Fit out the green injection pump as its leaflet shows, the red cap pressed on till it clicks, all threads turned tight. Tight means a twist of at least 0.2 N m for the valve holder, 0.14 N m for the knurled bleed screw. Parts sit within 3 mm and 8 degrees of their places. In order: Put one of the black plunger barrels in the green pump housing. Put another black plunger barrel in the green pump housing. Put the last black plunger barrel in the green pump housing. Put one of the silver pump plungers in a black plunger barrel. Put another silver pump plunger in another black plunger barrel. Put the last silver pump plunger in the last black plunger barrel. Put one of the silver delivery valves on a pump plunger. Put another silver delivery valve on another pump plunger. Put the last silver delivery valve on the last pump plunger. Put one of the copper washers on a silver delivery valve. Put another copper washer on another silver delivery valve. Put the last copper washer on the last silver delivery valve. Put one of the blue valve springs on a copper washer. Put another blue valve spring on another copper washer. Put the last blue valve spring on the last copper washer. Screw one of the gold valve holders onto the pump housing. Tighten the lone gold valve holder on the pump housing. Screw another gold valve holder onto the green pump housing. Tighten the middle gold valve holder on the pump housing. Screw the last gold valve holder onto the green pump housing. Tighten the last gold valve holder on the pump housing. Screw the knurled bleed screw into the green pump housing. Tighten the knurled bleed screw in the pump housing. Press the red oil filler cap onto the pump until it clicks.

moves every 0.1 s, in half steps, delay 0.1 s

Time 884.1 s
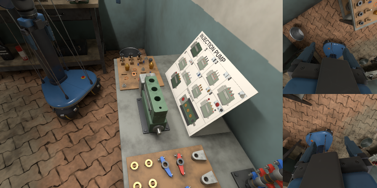C548 R379599422500600500457500410094e317559469 L472575516500600500457500410094e404541549

hold
B501499500
B503497501
B505494503
B508490504
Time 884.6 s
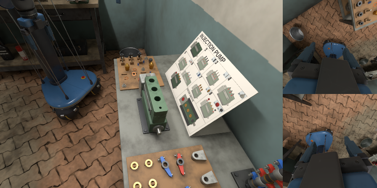C548 R380599421500600500458500409094e317559468 L473574515500600500458500409094e404541548

B511487505
B514484506
B516481508
B518478509
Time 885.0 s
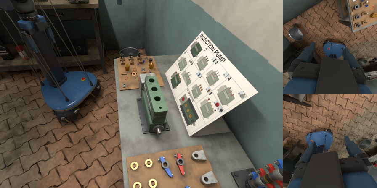C548 R384599414500600500459500409094e321559459 L475575509500600500459500409094e406541540

B520476510
B523474511
B525471512
B527468513
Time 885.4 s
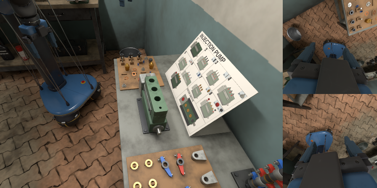C548 R392599402500600500463500407094e327559445 L480574500500600500462500407094e410541529

B529466514
L500500497 B531465514
B532463515
B534461516
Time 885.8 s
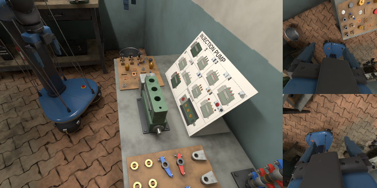C548 R405599383500600500467500406094e337559426 L488575486500600500467500406094e416541513

B535460516
B536459516
B537458517
B537457518
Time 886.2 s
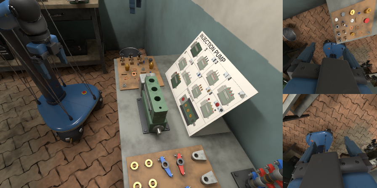C548 R418599367500600500471500404094e349559404 L496575473500600500471500404094e424541496

B537457518
B538457518
B538456518
B537456518
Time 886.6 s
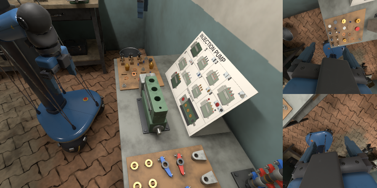C548 R434599349500600500477500403094e364559381 L506575459500600500477500403094e433541477

B537457517
B537458517
B536459517
B535460517
